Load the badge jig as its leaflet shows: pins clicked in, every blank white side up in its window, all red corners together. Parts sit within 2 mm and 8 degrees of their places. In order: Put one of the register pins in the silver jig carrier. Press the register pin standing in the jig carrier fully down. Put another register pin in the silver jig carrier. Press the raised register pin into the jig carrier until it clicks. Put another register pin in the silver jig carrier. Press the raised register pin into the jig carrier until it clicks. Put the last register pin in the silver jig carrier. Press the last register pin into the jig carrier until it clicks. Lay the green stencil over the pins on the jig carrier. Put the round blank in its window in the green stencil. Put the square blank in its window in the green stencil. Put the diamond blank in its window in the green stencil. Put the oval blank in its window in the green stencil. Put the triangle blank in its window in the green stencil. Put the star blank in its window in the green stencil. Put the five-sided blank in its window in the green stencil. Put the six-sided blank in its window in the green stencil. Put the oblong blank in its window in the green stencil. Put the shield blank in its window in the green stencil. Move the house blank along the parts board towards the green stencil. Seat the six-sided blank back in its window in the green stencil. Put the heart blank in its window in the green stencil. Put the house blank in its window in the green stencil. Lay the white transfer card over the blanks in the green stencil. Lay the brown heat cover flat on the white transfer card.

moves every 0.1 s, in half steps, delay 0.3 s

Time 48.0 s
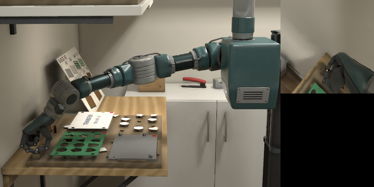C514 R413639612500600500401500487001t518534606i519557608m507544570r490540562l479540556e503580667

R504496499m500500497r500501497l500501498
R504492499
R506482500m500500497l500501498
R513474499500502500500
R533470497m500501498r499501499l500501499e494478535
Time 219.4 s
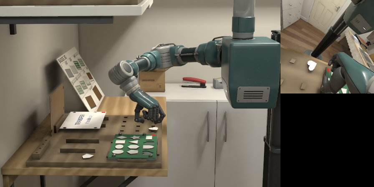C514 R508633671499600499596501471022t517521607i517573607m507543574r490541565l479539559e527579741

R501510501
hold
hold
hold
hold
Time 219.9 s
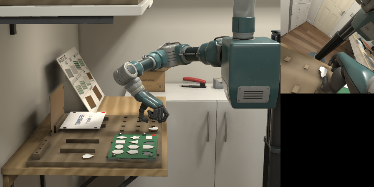C514 R511636681499600500597501477022t517521607i517573607m507543574r490540566l479539560e533579746

R501500499
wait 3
R503508497t499499499i499502500
R503518497
R503524497t500499500
R501526499
R501520499
R503512497
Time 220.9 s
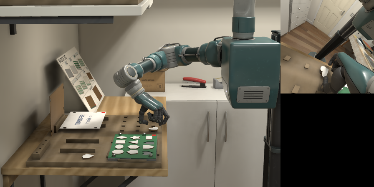C514 R511639681499600500597501477024t516520606i516574607m507543574r490540566l479539560e533580746

hold
hold
R501500499
hold
Rt500502500i500497500
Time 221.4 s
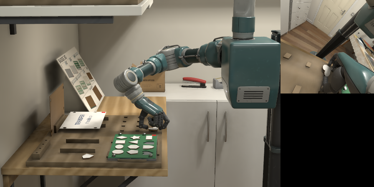C514 R511643681499600500597501477024t517519607i516574607m507543574r490540566l479539560e533582746

Rt500504500i500495500
hold
Ri500495500
Rt500503500i500497500
Rt500499500i500499500
Rt500502499i500497499m500500499r500501498l500500499
Rm500500497r500500497l501500497
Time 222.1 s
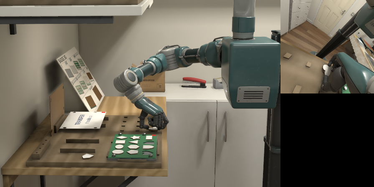C514 R511643681499600500597501477019t517523607i517569608m507543574r490540566l479539560e533582746

Rt501504499i501496499
Rt501505498i501495498m500500497r500500497
Rt501506498i501494498m500500497r500500497l500500498
Rt500506498i501493498m500500497l500500498
Rm500500497r500500497l500500498
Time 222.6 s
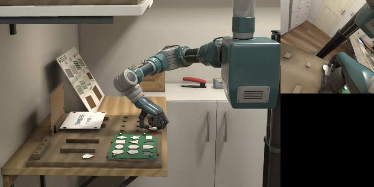C514 R511642681499600500597501477018t517523607i517569608m507543571r490540564l479539557e533582746

Rt499503499i500496499m500500497r500500497l501501498
R501496499r500501498l500501498
R502490496m500501499
R500480492500498500500t500503499r499502500
R501472483500494500500
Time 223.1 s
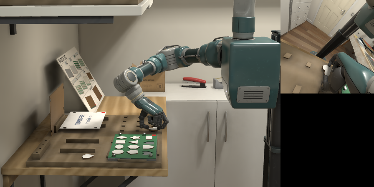C514 R511642681499600500597501477018t517523607i517569608m507543567r491540559l479540554e533582746

R498470459500484500500e466486474
R495472432500472500500
R491482403501460501500
R488492382500452500500
R488498371500446500500e411494362
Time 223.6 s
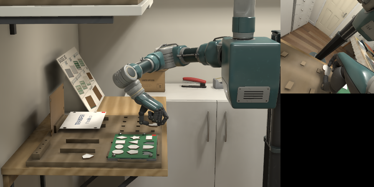C514 R511637675499600499599501485019t517523607i517569608m507544566r490542559l479540553e529580743

R490498366500444500500e421472353
R490498366501444501500e435452341
R488500371500446500500t500504498i501495498e456466343
R489502380499450501500i501494498m500500499r500500499l500501500e475480350
R492506392499454501500t500505498m500500498r500501498l500501499e493502372
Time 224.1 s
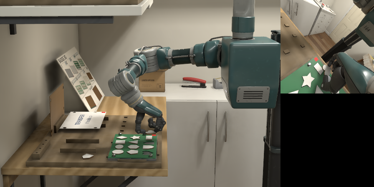C514 R507635643500600500595500532019t517523607i517569608m507544566r490542559l479540553e507578711

R494512419499466501500t500506498i501493497e502524404
R499518448499478501500i501492497m500501498r500501498l500501498e506528441
R498516477499490501500
R500512494t500504499i501494498
R500506500t500503499i501496499l501500501
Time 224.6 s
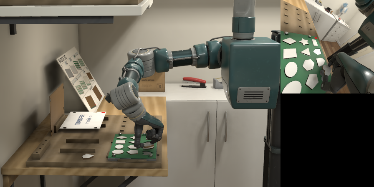C514 R504637616500600500575500566018t517523607i517569608m507544564r490543558l478541552e501575675

Rm500499502r500499501l501499502
Rr500499502
R504500499i500496498m500499503
hold
hold
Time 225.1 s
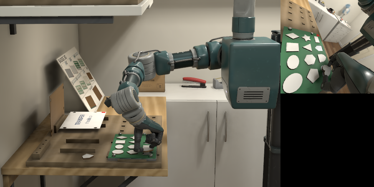C514 R504639614500600499573500568019t517523607i517569608m507545564r490542557l479541552e502578671

hold
R500502500501502501500
R500506500501506501500
R501508499501506501500
R503506500501504501500
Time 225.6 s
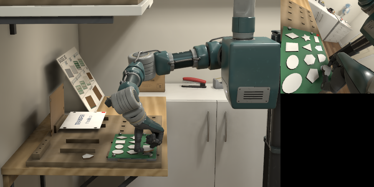C514 R504639614500600499573501568018t517523607i517569608m507544567r490542559l479541553e502578671

R503506500
R503506500
hold
R503502500
hold
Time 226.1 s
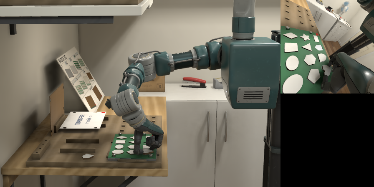C514 R504641614499600501576501565018t517523607i517569608m507544567r490542559l479541553e502579671

hold
R501500499
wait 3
Rt500501499i500498499
Rt499500500i500499500
Rt500499500i500501500
Rt500498500i500502500
Rt500497500i500503500
Rt500497500i500504500
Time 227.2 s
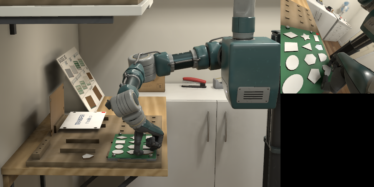C514 R504642614499600501576501565019t517523607i517569608m507544567r490542559l479541553e502579671

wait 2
Ri499501500
R503498500
R503494500500502500500
R501486499m500500502r500500502l500500502
R497480500500508500500m500500505l500499504
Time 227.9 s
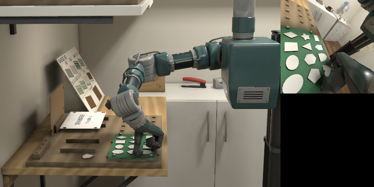C514 R504642614499600501576501565024t517519607i517573608m507544567r490542559l479541553e502579671

R493478498500518500500t500501499m500500506
R486480499500532500500r500500502l500499504
R477484499500550500500m500500503l501499503e497496521
R470490500500564500500r500500502e498500531
R467494500500572500500r500500502e499506538
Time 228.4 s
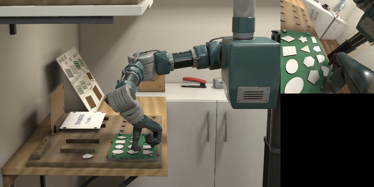C514 R503637614499600501582501558024t517520607i516574608m507544572r490542561l478540556e502578672

R466498498500576500500r500500502l500500501e501510543
R466498498499578501500r500500502e502508550
R466498498499578501500e502506550
R466496498500578500500r500499501
R466496498500578500500r500499501
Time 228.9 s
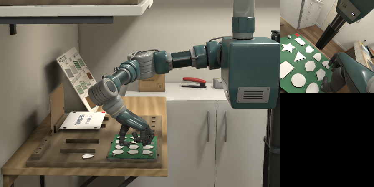C514 R494636614500600501600500499024t517520606i516574608m507544574r490542564l479539559e501578681

R466498498499576501500
R466498498499576501500r500499501e508494554
R466498498499578501500
R465496497500578503500
R465496497501578501500
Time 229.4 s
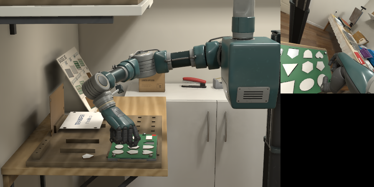C514 R484635614500600501575500433024t517520606i516574608m507544574r490541566l479539560e503580695

R465498497500578500500e509476537
R466498498499578501500e508468533
R466498498500578503500e503458519
R468498497501578501500e500450506
R468496497501576501500e497444494
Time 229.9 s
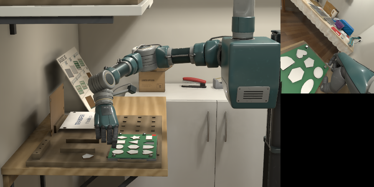C514 R474634613501600501512501401024t517520606i516574608m507544574r490540566l479539560e505576707

R468496497500574503500e496478490
R466496495499576501500e495498486
R466498495500578500500e491508475
R466498495501576501500e489508467
R469502496501572501500e488510460
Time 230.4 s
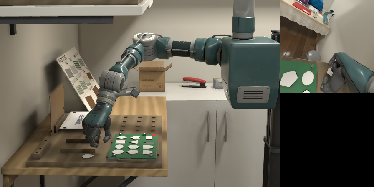C514 R465633613500600500445500416024t517520606i516574608m507544574r490540566l479539560e506565709

R473510497501562501500e488512457
R480514499501546501500e490514466
R490516498501530501500e494508476
R496516498e498512486
R500510497500504500500e498506491
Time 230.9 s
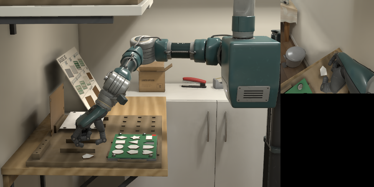C514 R456634613500600500407500464024t517520606i516574608m507544574r490540566l479539560e503567700

Re500506497
hold
hold
hold
hold
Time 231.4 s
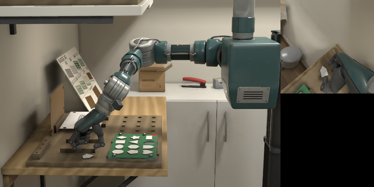C514 R455637613500600500404500473024t517520606i516574608m507544574r490540566l479539560e502569697

R501510499t500498500i500502500
R503520500
R504524499
R501522499
R503520497
R501514499
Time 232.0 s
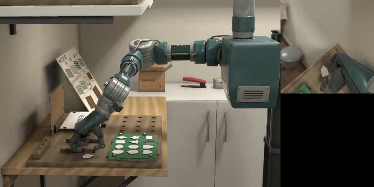C514 R455639613500600500404500473026t517519606i516575608m507544574r490540566l479539560e502570697

hold
hold
hold
Rt500504500i500495500
hold
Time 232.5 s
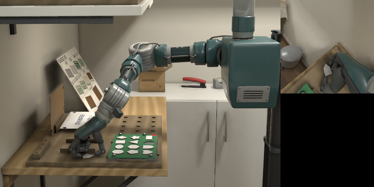C514 R455644613500600500404500473027t517518606i516576608m507544574r490540566l479539560e502573697

Rt500504500i500495500
Ri500496500
Rt500498500i500499500
R503500497t500499500i501498499r500500499l500500499
Rt500501499i501497498m500500497r500500497l500500497
Rt500504499i501495498l501500497
Ri500496499m500500497r500500497
Rm500500497r500500497l501501498
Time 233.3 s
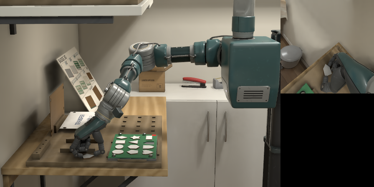C514 R455644613500600500404500473021t516521606i517570608m507544574r490540566l479539560e502573697

Rt500504499i500494499m500500497l500500498
Ri501493498m500500497r500500497l500500498
Rt500505499m500500497r500500497l500500498
R501500499
R501496499t500505498m500500497r500501498l501501498
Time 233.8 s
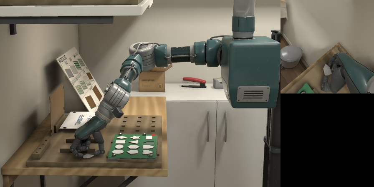C514 R455644613500600500404500473020t517522607i517570608m507544569r490540561l479540556e502573697

R501490499
R501484499
R501478499m500501498r499501498l500501499
R503472497e499478499
R513472502503506500500
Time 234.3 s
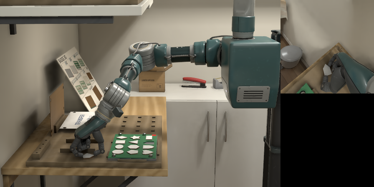C514 R455643613500600500404500473020t517522607i517570608m507544565r491540558l479540553e502572697

R525474510503514500500r500501499l500501499
R550482522500528500500t500500501i499503502m500499511r500499509l501498508
R573488536500542500500i499505502
R592494546500554500500e502500511
R568498533500540500500r500500502l500500502e500500506
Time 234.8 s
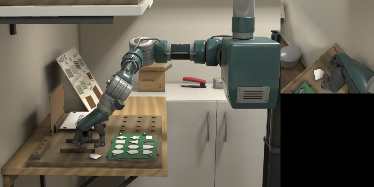C514 R457636614500600501402500478013t517526605i518563606m507545563r490541557l478542552e502568698

R529500511r500500501
hold
hold
hold
Rt500497500i500503500
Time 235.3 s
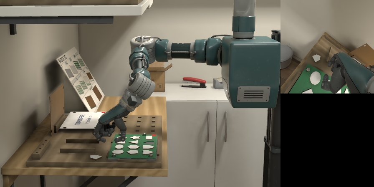C514 R473635622499600499401499510016t517525607i517568608m507544574r490540566l479539559e503567701

Rt499493501i499507500
Rt499494500
hold
hold
hold
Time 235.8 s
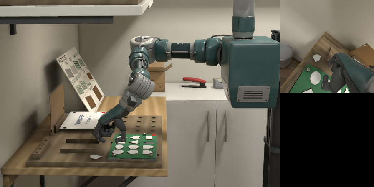C514 R473635622500600500401500510020t517522607i517571608m507544574r490540566l479539559e503567701

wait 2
R501494499t501503500i501496500
R500486497500496500500i500497499
R496482493500484500500t501507498i501493497m500500498r500500498l500500498
R491482487500472500500t500501500i500499500m499500500r500501500l500499500
R483488481500454500500t500503499i501495499m500500499r500500499l500500499
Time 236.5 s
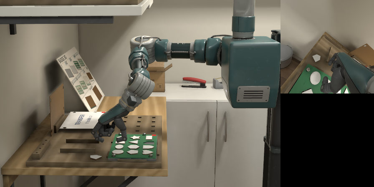C514 R473634622500600500400500510024t516520607i517574608m507544574r490540566l479539559e503567701

R476494473500438500500t500498501i500502502m500500501r500500501l500500501e507490523
R473502470500428500500e507490523
R470506470499424501500i499503501e506500519
R470510470499426501500e502502509
R475516472500432500500
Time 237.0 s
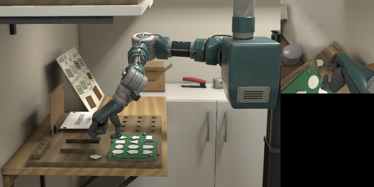C514 R469631618500600500404500471018t517523606i517570607m506544573r490540565l479539559e504564705

R481518476499446501500
R487520482499464501500
R495518491499480501500
R499514496
R501508499
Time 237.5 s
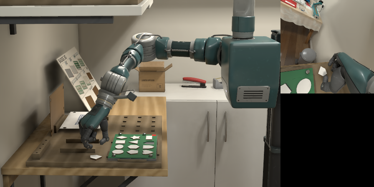C514 R462635611499600500437500423021t517522606i517572608m506544574r490540566l479539559e504565705

hold
hold
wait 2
R503510497
R503520497
R503526497
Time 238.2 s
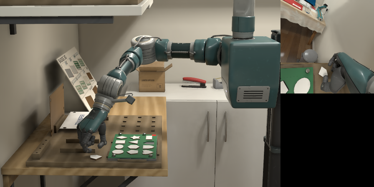C514 R461637611499600500441499419021t517522606i517572608m506544574r490540566l479539559e504567704

R503524497
R503520497
R503512497
R503506497
hold
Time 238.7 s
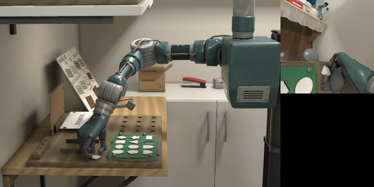C514 R461642610499600500441500419021t517522606i517572608m506544574r490540566l479539559e504570704

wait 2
Rt501505500i501495500
hold
Ri501495500
Rt500502500i500496500
Rt499498499i500499499
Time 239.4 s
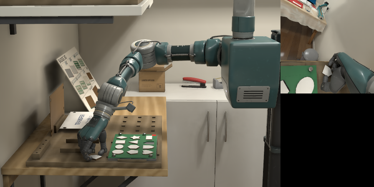C514 R461644610499600500441499419020t517523607i517571608m506544574r490540566l479539559e504571703

Rt499501498i500497498m500500499r500500498l500500499
Rm500500497r500500497l501500497
Rt500504499i500496499
Ri501495499m500500497r500500497
Rt501504499i501494499m500500497r500500497l500500498
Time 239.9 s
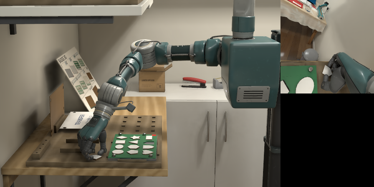C514 R461644610499600500441499419015t517525606i517566607m506544573r490540565l478539559e504571703

Rt501505498i501493498m500500497l500500498
R501500499t500506498m500500497r500500497l500501498
R501498499t500506498i501493497m500500497l501501498
R501492499m500500497r500501497l501501498
R501484499e499486499
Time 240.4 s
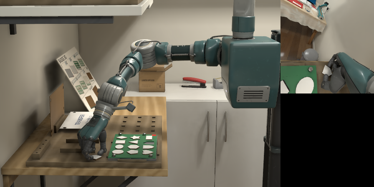C514 R461643610499600500441499419014t517526607i517566608m506544568r490540561l479539555e504571703

R504476499m500500497r500501498l500501498
R503472497
R507472502501498499500
R519476510501494499500m500501499r499501499l499501499
R539480522500486500500
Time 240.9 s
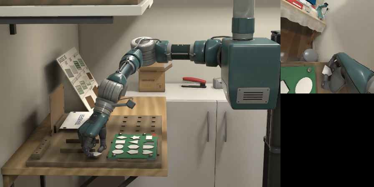C514 R461640610499600500441499419014t517526607i517566608m507544564r490541558l479541552e504569704

R560486537499478499500
R581492551500470500500r500501499e529488571
R596496559500466500500e536488576
R603500563501462499500
R607502565501460499500
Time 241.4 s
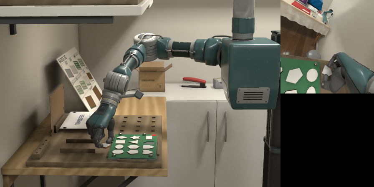C514 R471635617500600500452500413015t517526607i517566608m507545563r490542556l478542551e507566711

R602502562501462499500
R592506557500466497500e546502561
R574512544500474497500
R551518527501482499500
R529520514501488499500
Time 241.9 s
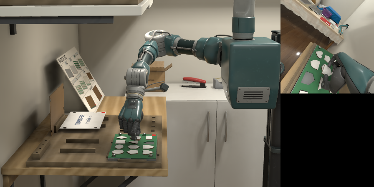C514 R497635634499600500483500401015t517526607i517566608m507545563r490543556l478542551e518564732

R512516505
R506510500
hold
hold
hold
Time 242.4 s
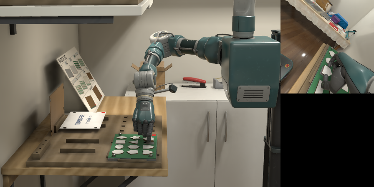C514 R506639640499600500496500400015t517526607i517566608m507545563r490543556l478542551e524566739

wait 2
R501504499
R503506497500502500500
R503508497
R503508497
R500506497
R500504497
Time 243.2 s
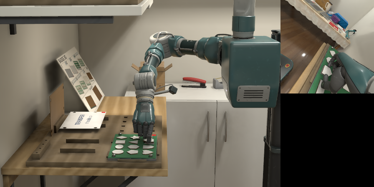C514 R506640640500600500495500400015t517526607i517566608m507545563r490543556l478542551e524567739

R501504499
hold
R503502497
hold
hold
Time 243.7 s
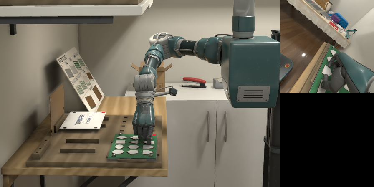C514 R506642640500600500495500400015t517526607i517566608m507545563r490543556l478542551e524568739

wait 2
Rt500503499i501496499
Rt499500500i500499500
Rt500499500i500501500
Rt500498500i500502500
Rt500497500i500503500
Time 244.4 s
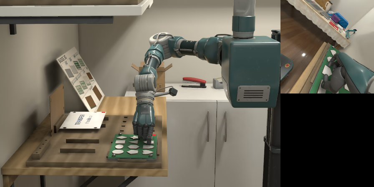C514 R506642640500600500495500400015t517526607i517566608m507545563r490543556l478542551e524568739

hold
hold
Rt500497501i499501500
R501500499
hold
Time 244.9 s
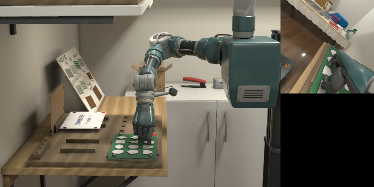C514 R506642640500600500495500400018t517524606i517569608m507545563r490543556l478542551e523568739

R501496499
R501490499
R501480499m500500501
R503468497t500501500m500499505r500497503l500500503
R503460497t500502499m500498507r500498506l500499504
R503458497m500498508r500499505l501498506
R501462499m500500506r500500503l501499503
